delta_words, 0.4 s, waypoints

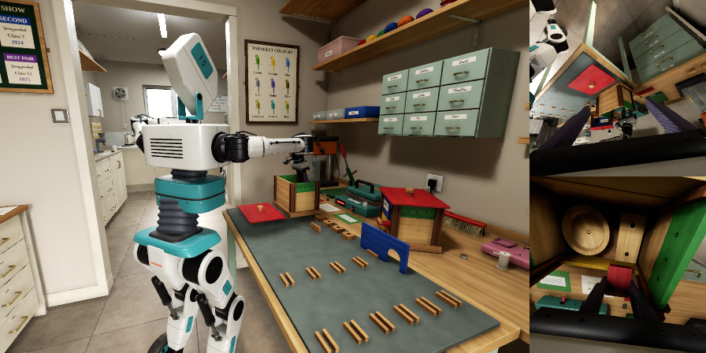R 238 345 1356, 26 96 9, -34 0 94, 47. L -237 145 1424, 71 68 -18, 24 0 97, 128. Base. Camera 1240, 0 20 98, 100 0 0

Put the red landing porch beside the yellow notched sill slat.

R right 2 down 8 close 10 L right 0 B500500500
